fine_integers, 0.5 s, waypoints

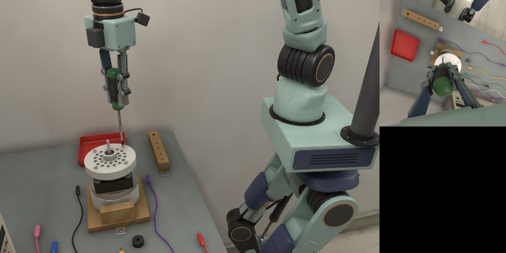R 501 70 298, 1 1 -100, -74 67 0, 26. Base. Camera 384 810 642, -6 -86 -51, -100 7 0
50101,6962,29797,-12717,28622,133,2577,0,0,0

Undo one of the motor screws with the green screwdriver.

50321,6919,29196,-24625,19323,130,0,13,-10,-2
